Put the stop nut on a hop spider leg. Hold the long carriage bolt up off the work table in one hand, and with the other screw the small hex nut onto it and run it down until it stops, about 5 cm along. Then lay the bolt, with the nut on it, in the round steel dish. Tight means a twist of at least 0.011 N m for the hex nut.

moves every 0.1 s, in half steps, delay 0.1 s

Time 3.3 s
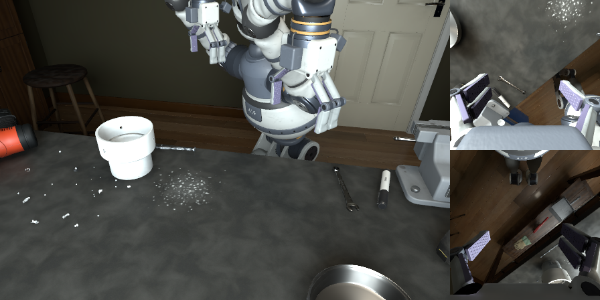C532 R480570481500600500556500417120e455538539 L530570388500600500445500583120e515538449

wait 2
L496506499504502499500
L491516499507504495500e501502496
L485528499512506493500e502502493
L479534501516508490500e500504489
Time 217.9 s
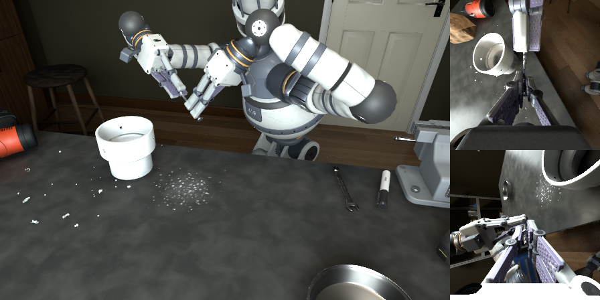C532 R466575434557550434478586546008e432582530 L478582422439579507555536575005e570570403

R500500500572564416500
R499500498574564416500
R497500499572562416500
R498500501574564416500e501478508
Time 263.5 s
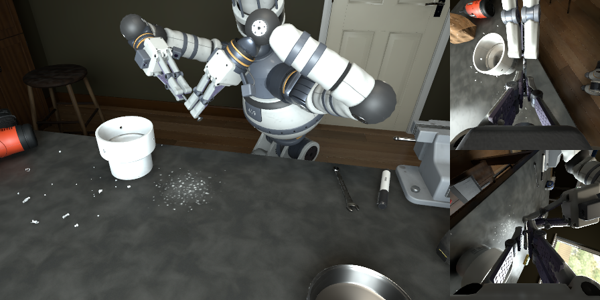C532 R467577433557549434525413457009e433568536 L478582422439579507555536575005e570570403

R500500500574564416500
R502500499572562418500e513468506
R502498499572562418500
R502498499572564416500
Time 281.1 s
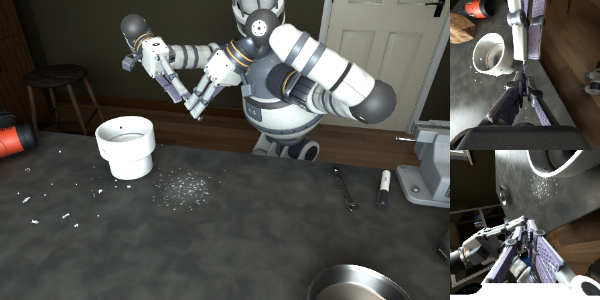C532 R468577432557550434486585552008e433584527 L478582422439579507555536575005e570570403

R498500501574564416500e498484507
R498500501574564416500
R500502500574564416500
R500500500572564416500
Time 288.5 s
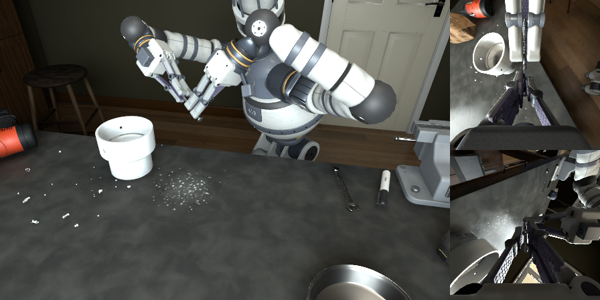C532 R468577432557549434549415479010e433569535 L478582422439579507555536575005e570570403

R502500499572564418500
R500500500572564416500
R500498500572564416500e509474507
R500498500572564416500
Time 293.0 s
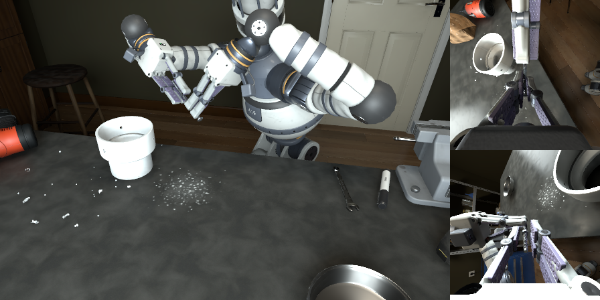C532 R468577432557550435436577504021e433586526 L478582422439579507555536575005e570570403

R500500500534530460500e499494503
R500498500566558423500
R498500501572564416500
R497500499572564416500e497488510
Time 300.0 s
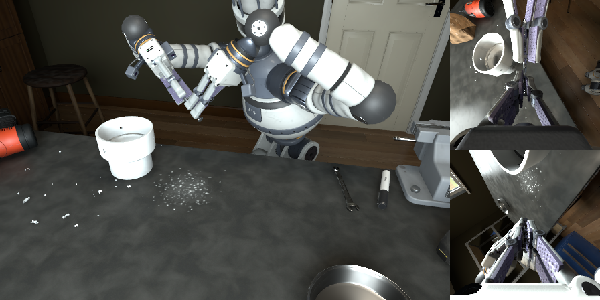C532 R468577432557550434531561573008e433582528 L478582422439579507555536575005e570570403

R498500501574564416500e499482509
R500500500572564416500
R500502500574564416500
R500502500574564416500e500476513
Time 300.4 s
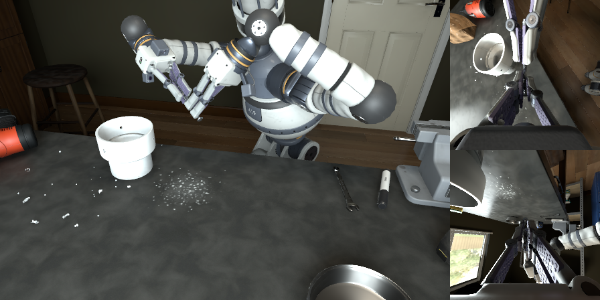C532 R468577432557550434579490561008e432577531 L478582422439579507555536575005e570570403

R500500500572562416500
R500500500572562416500e500476511
R501500502572562418500
R501500502572564418500e503474509
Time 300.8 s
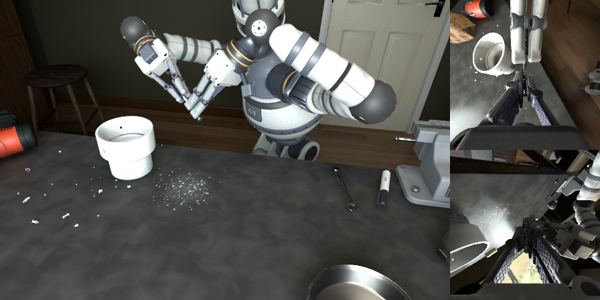C532 R468578432557549435572432512008e433574532 L478582422439579507555536575005e570570403

R501500502572564416500
R500500500572564416500
R500500500574564416500e507474508
R502498499572562418500
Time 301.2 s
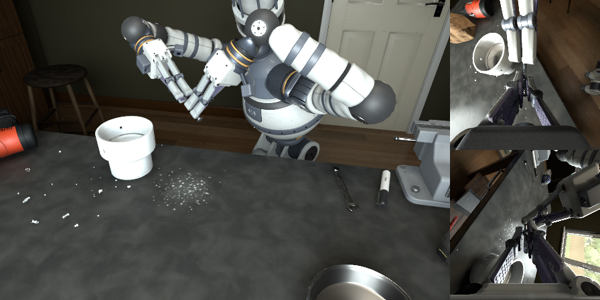C532 R468578432557550434507418444008e434567535 L478582422439579507555536575005e570570403

R502500499572564416500
R500498500572564416500
R500498500574564416500
R500498500572564418500e515468507
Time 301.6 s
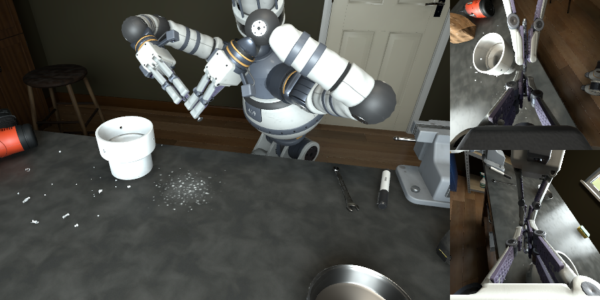C532 R468578432557549434447461425008e436562536 L478582422439579507555536575005e570570403

R502500499572564418500
R500500500572564416512
R499500498572564416500
R499498498567560422500
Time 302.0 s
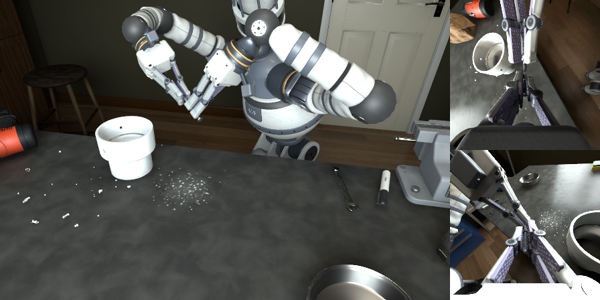C532 R469578432557549434418536456008e439556537 L478582422439579507555536575005e570570403

R500498500544538450500
hold
hold
R500500500501500502500
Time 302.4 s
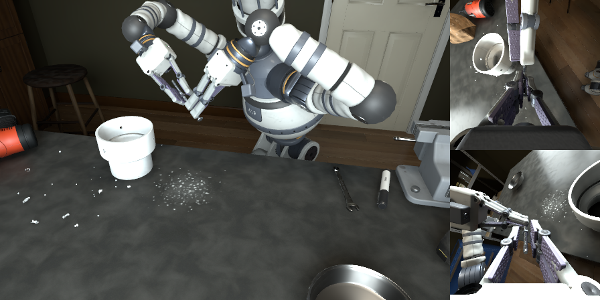C532 R468577432557549434427567487020e442551537 L478582422439579507556536575005e570570403

hold
R500500500500500500500
hold
hold
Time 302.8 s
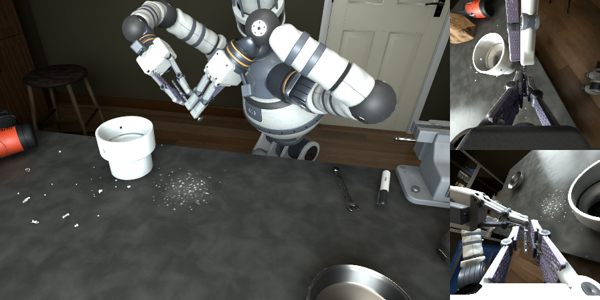C532 R468577432557550434427567488020e443551537 L478582422439579507555536575005e570570403

R502500499471476532500
R502502499445450565500
R500502500430438581500
R498502501428436584500e478534499
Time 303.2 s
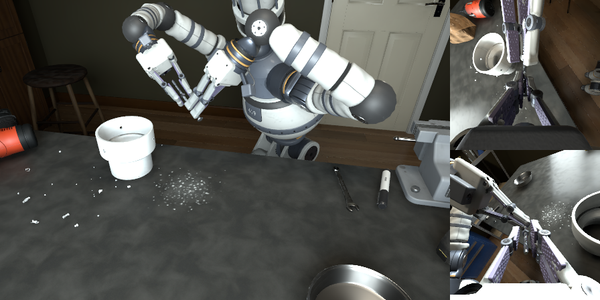C532 R469578432557550434418529451020e440554537 L478582422439579507555536575005e570570403

R498500501426436584500
R498500501428436584500
R500500500428438584500e482536496
R500502500428438584500
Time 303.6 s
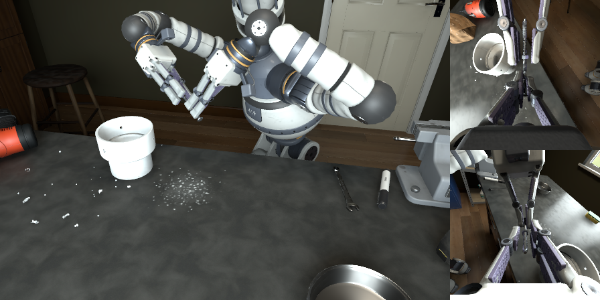C532 R468578432557550434452455425020e436561536 L478582422439579507555536575005e570570403

R500502500428436584500
R500500500428436584500
R499500498428436584500
R500502500428436584500e491534486
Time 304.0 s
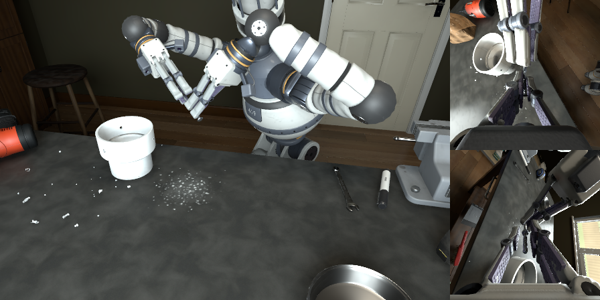C532 R468578432556550434513416448020e434566535 L478582422439579507555536575005e570570403

R500500500428436584500
R499500498428436584500
R499500498428436584500
R499500498428436584500e496530489 Le500500500
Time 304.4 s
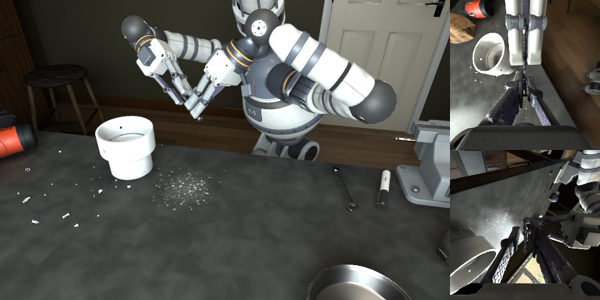C532 R468578432557550435576437518020e433573532 L478582422439579507555536575005e570570403

R500498500428436582500
R500500500428436584500
R502500499428438584500
R502500499426436584500e501524485
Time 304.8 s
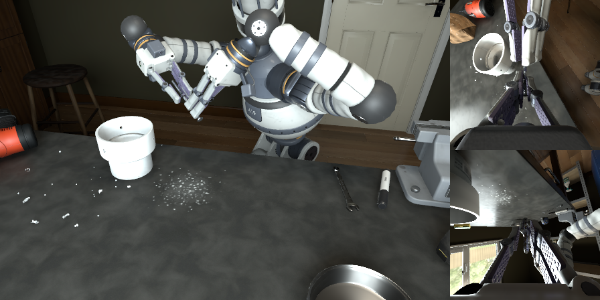C532 R468578432557550435577497564020e433577531 L478582422439579507555536575005e570570403

R500498500426436584500
R499498498426436584500
R502500499426436584500e502520489
R502500499428436584500
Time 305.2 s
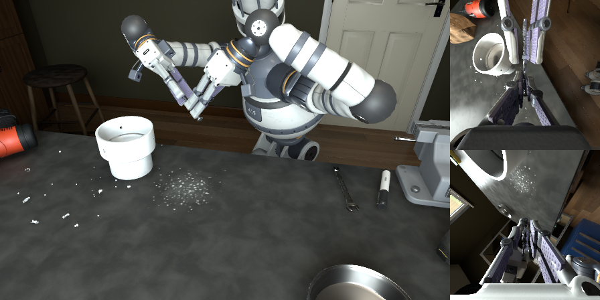C532 R468577432557550434516572568020e433582528 L478582422439579507555536575005e570570403

R500500500428438584500
R500500500428438584480e503520490
R503500501426436584500
R503500501437444572500
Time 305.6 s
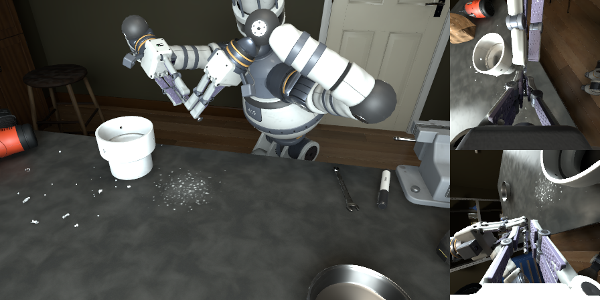C532 R468577432557550434447583518020e433586526 L478582422439579507555536575005e570570403

R500500500483486519500
R498500501536532459500e499494503
R497500499566558425500
R497500499572562416500
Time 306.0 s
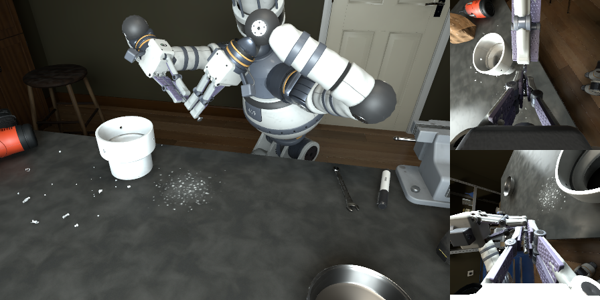C532 R469577432557550434460586532009e433585526 L478582422439579507555536575005e570570403

R498500501572564416500e496484512
R500500500572564416500
R500500500572564416500e498484507
R498500501572562416500
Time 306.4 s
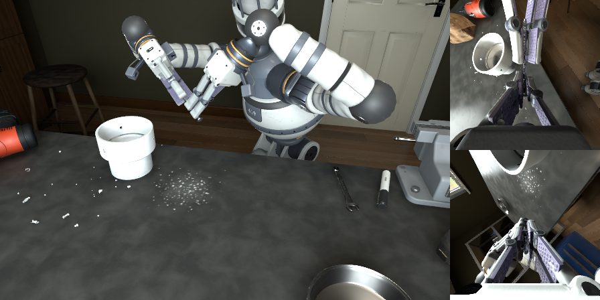C532 R468577431557550434531561573009e433581529 L478582422439579507555536575005e570570403

R498502501574564416500
R498502501574562416500e500478511
R500500500572564416500
R500500500572562418500e501482508
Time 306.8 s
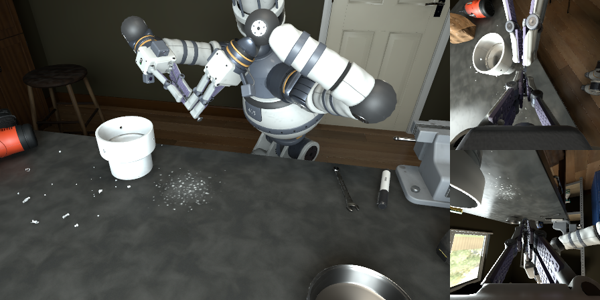C532 R468578431557550434579490561009e433577531 L478582422439579507555536575005e570570403

R500500500574564416500
R500500500574564416500
R501498502572564416500
R501500502572564416500e502478512
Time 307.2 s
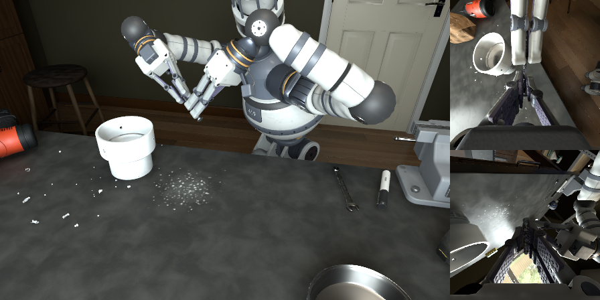C532 R468578432557550435568427503009e433572533 L478582422439579507555536575005e570570403

R500500500572564416500
R500500500574564416500
R500500500574564416500
R501500502572564416500
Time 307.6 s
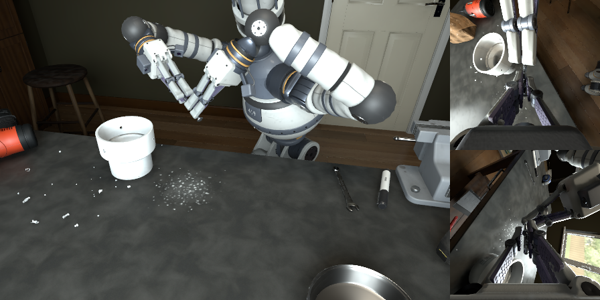C532 R469578432557550435506418443009e434566535 L478582422439579507555536575005e570570403

R500498500572564416500e509472507
R500498500574564416500
R500498500572562418500
R500500500572564418500
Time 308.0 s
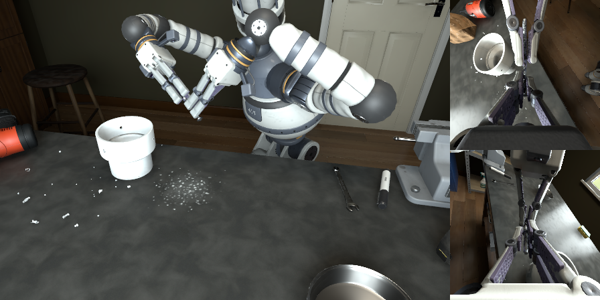C532 R469578432557550435441470425009e437560536 L478582422439579507555536575005e570570403

R500498500572564416500e517470505
R500498500572564416511
R500500500572564418500
R500498500568560424500
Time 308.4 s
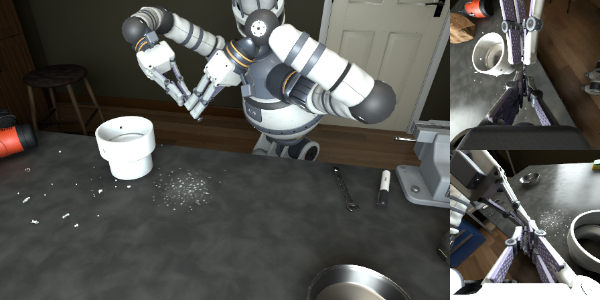C532 R469578432557549434418536456009e439556537 L478582422439579507555536575005e570570403

R500500500544538450500
R499500498518516479500
hold
R500500500
